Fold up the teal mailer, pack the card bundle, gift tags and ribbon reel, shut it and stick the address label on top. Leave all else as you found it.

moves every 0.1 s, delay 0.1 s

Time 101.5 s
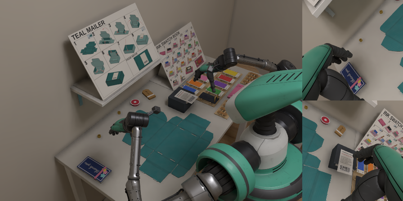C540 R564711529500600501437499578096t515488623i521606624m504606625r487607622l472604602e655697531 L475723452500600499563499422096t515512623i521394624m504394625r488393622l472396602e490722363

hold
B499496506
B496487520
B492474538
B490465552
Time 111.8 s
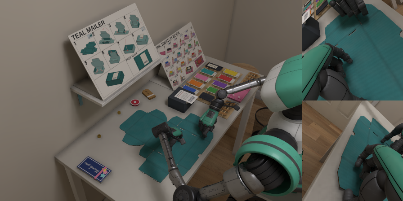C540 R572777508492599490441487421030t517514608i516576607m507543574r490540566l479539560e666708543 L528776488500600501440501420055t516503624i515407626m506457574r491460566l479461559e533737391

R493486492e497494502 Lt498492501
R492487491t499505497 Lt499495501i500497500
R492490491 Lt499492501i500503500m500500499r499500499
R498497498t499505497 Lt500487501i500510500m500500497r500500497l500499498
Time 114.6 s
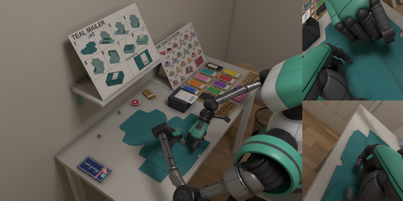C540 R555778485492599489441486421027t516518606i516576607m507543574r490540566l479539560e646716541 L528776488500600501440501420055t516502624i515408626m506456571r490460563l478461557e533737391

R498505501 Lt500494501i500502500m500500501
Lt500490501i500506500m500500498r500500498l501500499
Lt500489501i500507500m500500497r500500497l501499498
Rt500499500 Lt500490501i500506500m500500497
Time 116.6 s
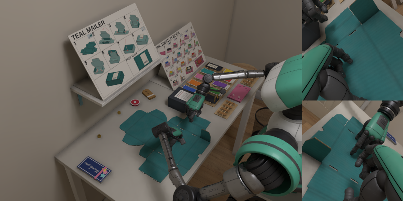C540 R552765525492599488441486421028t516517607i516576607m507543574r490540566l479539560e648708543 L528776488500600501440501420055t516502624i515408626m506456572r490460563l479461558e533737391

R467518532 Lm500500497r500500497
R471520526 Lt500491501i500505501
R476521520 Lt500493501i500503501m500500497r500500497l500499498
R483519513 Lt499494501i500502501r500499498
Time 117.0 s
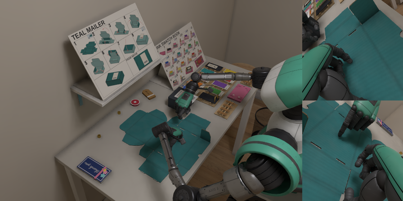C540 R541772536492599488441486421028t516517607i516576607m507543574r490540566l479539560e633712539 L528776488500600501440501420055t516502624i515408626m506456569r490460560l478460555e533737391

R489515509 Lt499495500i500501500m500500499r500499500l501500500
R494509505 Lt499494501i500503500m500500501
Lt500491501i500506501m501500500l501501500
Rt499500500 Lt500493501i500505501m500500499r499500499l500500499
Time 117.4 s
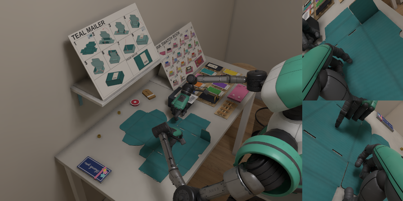C540 R538776537492599489441487421027t517517607i516576607m507543574r490540566l479539560e629714537 L529776488500600501440501420055t515502624i515407626m507456568r490459560l479460555e533737391

Lt500494501i500503501m500500499r499500499
R499503503 Li500503500m500500501r499500500l500500501
R498508504 Lt500493501i500504500m500500501l500500501
R498514504499500501500 Lt500492501i500506501m500499500l501500500
R498517504 Li500505501r500499499
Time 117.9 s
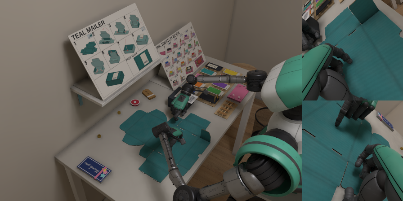C540 R537777538492599490441487421027t516518607i516576607m507543574r490540566l479539560e628714537 L529776488500600501440501420055t515502624i515407625m506456568r490459560l478460555e533737391

R498517504t500498499 Lt500494501i500503501m500500499
R497512502
R496508499 Lt500492501i501506501
R495507496t499498500 Lt500490501i501508501m500500499r500500499l500500499
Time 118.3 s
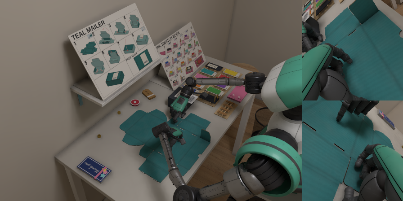C540 R537780538491599490440487421027t517518606i516576607m507543574r490540566l479539560e626716536 L529776488500600501440501420055t515502624i514408626m506456567r490458559l479459554e533737391

R494506494 Lt500488501i501509501m500499498r500499498l500499498
R495501495498499500500 Lt500486501i501510500m500500497
R497495497t499499500 Lm500500497r500499498l500499498
R496490497e502493504 Lt500486501m500500498r500499498
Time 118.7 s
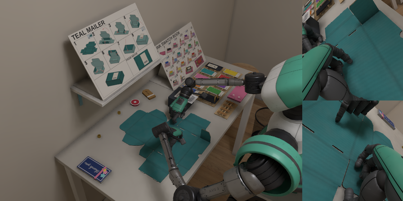C540 R536780537491599489441486421029t516516607i516576607m507543574r490540566l479539560e626716536 L529776488500600501440501420055t515502624i515408626m506456565r490457558l478458552e533737391

R495486496 Lt500488501i500507501
R494486495t500502499 Lt500491501i500505501
R494487493 Lt500493501i500503501m500500502r500501501l501501501
R492488492t500503498 Lt500494500i500502500m500500503r500501503l501501502
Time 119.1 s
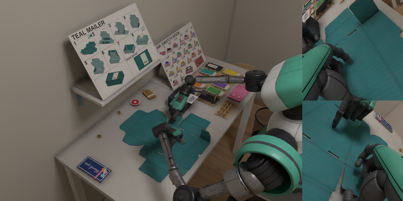C540 R535774536491599489441486421030t516514607i516576607m507543574r490540566l479539560e627712537 L529776488500600501440501420055t516502624i515408626m506455563r490457556l478458551e533737391

R492490492t500504498 Lt500495500i500501500m500501504r500502504l501501503
R498497498 Lm500501504r500501504l500501503
R504506507t499504498 Lt500496501i500500501m500501504r500501503l500501503
R508516513 Lm500500503r500500503
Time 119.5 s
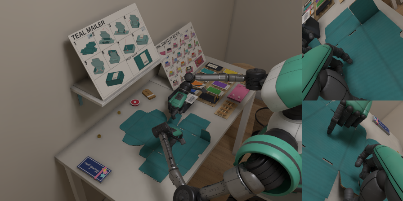C540 R534771535491599489441486420027t516518606i516576607m507543574r490540566l479539560e627712538 L528776488500600501440501420055t515502624i515407625m506457568r490459561l478460555e533737391

R508522514t500500499 Lm500500503l501501502
R505525509t501498501 Li500500499r500500502
R500524503 Lt500495501i500502500
R497518500t501497501 Lt500493501i500505500m500500499r500500499l500500499
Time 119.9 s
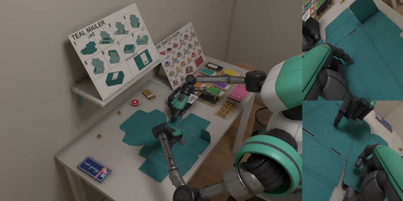C540 R537778538491599489441486420026t516519606i516576607m507543574r490540566l479539560e626715536 L528776488500600501440501420055t515502624i515407625m506457571r490459563l479461557e533737391

R494510495 Lt500494501i500504501m500500498r500500498
R493507491t500497500 Lt500495501i500502501l500499499
R491505489 Lt500496500
R492501491t500499500 Li501500500m500500501r500500501
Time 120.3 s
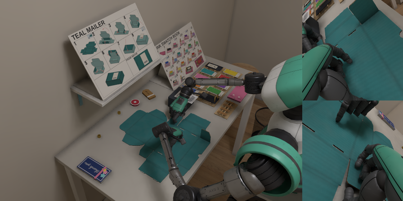C540 R535780536491599489441486420028t516517607i516576607m507543574r490540566l479539560e625716535 L529776488500600501440501420055t515502624i515408626m506457570r490459562l479460556e533737391

R493495493 Lt500494501i500502500l500500501
R492484492e501491504 Li500503500m500499500r499500500l501500500
R490476489t500501500 Li500502500m500500499r500500499
R486477484 Lt500495500i500501500
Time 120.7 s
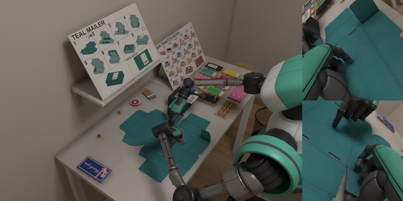C540 R532775532491599489441486420029t516516607i516576607m507543574r490540566l479539560e625713536 L529776488500600501440501420055t516502624i515408625m506456570r490459562l479460556e533737391

R482483479 Lt500496500m500500501r500500501
R479491476 Li500500501l500500501
R480499475 Lm500500502
R481508476 Lt500497501r500500501
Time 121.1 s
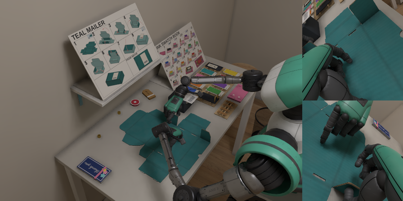C540 R526769523491599489441485420028t516517607i516576607m507543574r490540566l479539560e620712534 L528776488500600501440501420055t516502624i515407626m506456570r490459563l479460557e533737391

R482515478t500501499 Lm500500501l500501501
R485520483 Lm500500501r500500501
R489521488e488505490
R493517494t499500499 Lt500494501i500503500
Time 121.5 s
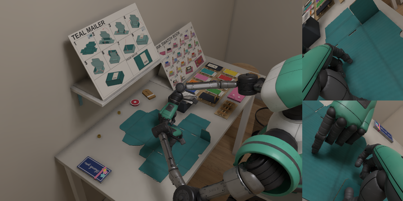C540 R519775514491599488441485421027t516518606i516576607m507543574r490540566l479539560e614715529 L528776488500600501440501420055t516502624i515408626m506456572r490459564l479461558e533737391

R496512498 Lt499492501i500505500m500500498r500500498l500499498
R498508500 Lm500500497r500500497l501499498
R498506500 Li500504501m500500497l501499498
Rt500498500 Lt500494501i500502501m500500497r500499498l500499498
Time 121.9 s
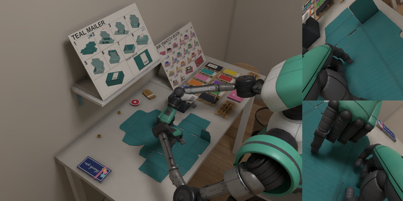C540 R518778513491599489441485421026t516519606i516576607m507543574r490540566l479539560e613715528 L529776488500600501440501420055t515503624i515408625m506456570r490459562l479460556e533737391

Lt500495501m500500499l500500499
Li500501500r500500501
R499504501 Lt500491501i500505500r500500501
R502494505 Lt500488501i501508500m500500498r500500499l500500499
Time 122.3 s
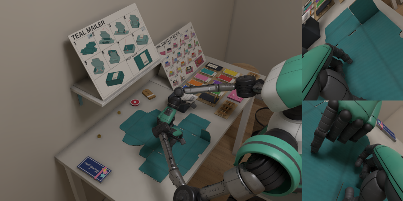C540 R518778513491599489441486421027t516518606i516576607m507543574r490540566l479539560e614715528 L529776488500600501440501420055t515502624i515408626m506456568r490459561l479460555e533737391

R506482511t500498500 Lm500500497r500500497l500499498
R510474518 Lt500491501i500506501
R512475520t500499500 L499514498t500493501i500504501m500499499r500499498
R510473517 L499497499t500494501i500503501m500500501r500499500l501500500
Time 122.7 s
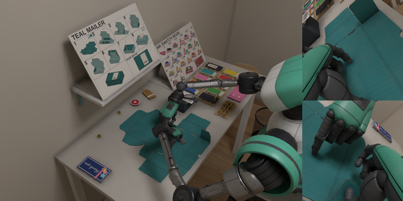C540 R523769519491599489441485421028t516517607i516576607m507543574r490540566l479539560e619712534 L529776488500600501440501420055t515502624i515407626m506456565r490459559l478459553e533737391

R505472511 L499481499t500496500i500502500m500500502r500500502l501501502
R502480505t500501500 L499478501t500498500m500500503
Lt500504499i500496499m500500506r500501504l500501504
Lm500500506
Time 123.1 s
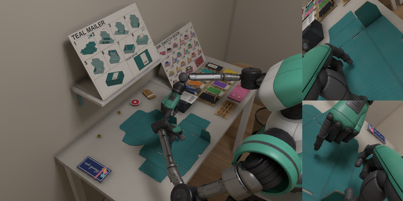C540 R524760522491599489441485421027t516517607i516576607m507543574r490540566l479539560e622709536 L528770488500600500440500420050t515497625i515409626m506456569r490459561l479460555e531735391

Lm500500505
Lr500500502l500500502
hold
Lr500500502l500500502
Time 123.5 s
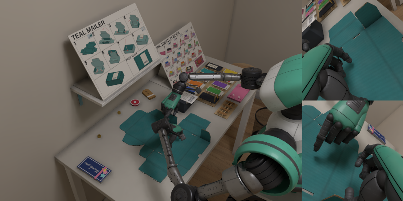C540 R524761522491599488441485421027t516518607i516576607m507543574r490540566l479539560e621709536 L528770488500600500440500420054t515501624i515406625m506456574r490459564l479461558e531735391

R501501500
Lr500501501
Lr500501501
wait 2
Rt500494505i499505505 L484492489501500500500t500495499i500507496
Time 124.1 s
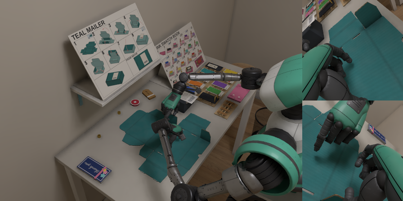C540 R524761522491599488441485421027t516518607i516576607m507543574r490540566l479539560e622709536 L528770488500600500440500420054t515501624i515406625m506456574r490460566l478460559e531735391

R501499498501500499500t499490512i498511514 L467486479502500499500t500491494i500512487
R509491485505500496500t499487516i499512517e507488507 L455491475505500496500t500487486i501514483
R517484471508500494500t501487513i500512512e513482512 L452503479507500494500t500488484i501510487
R523487463508500494500e515484512 L451512485507500495500t500496491i501503494
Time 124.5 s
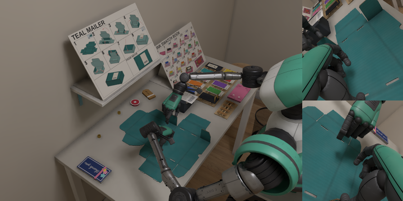C540 R529757514496600496440495420051t516502624i515592625m507543574r490540566l479539560e624705539 L509768479506600508440510420031t516486610i516423608m506456574r490460566l478460559e529732386

R524499462506500495500t502495502 L453516491505500497500t500496494i500502498
R521514466503500497500t500498500i500501500 L458517497t500496499i500503499
R516528472 L465517500t500498498i500501500
R510540483t498499500 L475513501500500500500t500498499i500503499
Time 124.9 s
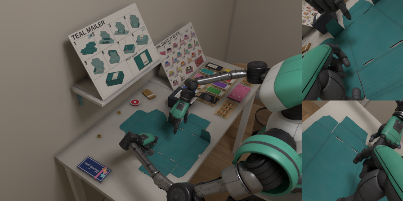C540 R536762502500600501440501420054t516499624i515594625m507543574r490540566l479539560e629705541 L494775478509599511441514421027t516483608i516425607m506456574r490460566l478460559e527729393

R504542493t499500500 L484509501t501500499i500499500
R502531498e498511495 L492504501
R501517500
R500508500
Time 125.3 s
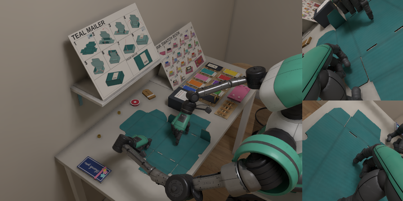C540 R537775501500600500440500420054t515499624i515594625m507543574r490540566l479539560e629710539 L490777478509599511441514421027t517483607i516424607m506456574r490460566l478460559e526727397

R500508500
R500508500
R501511500
hold
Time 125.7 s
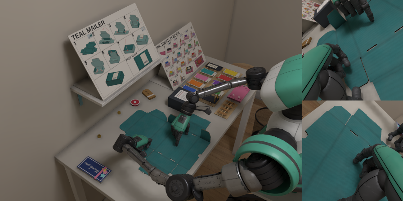C540 R537776500499600500440500420056t516498624i515593625m507543574r490540566l479539560e629711538 L490777478508599511441514421027t517483607i516424607m506456574r490460566l478460559e526727397

R501511501t499502500
Ri500502500
Rt499503500
Rt499504501
Ri500503500
Ri499503500 L498501501
Rt498504501 L497501501
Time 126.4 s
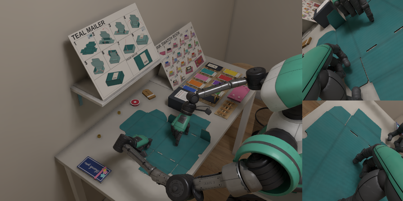C540 R537776500499600500440500420055t516498624i515593626m507543574r490540566l479539560e629711538 L490777478508599511441514421027t517483607i516424607m506456574r490460566l478460559e526727397

Rt498504501
Rt498505500i499504499
Rt499505500i500499500 L499501501
Rt500509501i500493501m500500498r500500498l500501498
R501513501t500515501i500487501m500500497r500500497l500500497 L499504501
R501516501t500512501i500491501m500500497 L499509502
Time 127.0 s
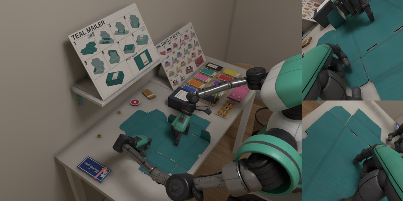C540 R537776500499600500440499420055t515498624i515592626m507543572r490540565l479539558e629711538 L490777478508599511441514421027t517483607i516424607m506456574r490460566l478460559e526727397

R501517501t500511501i500493500m500500497r500500497l501500497 L499513502
Rt500511501m500500497r500500497 L498514503
Rt500510501i500495500m500500497l501501498 L498512504
Rt500509501i500497501m500500497r500500497l500500498 L501509506t499500500
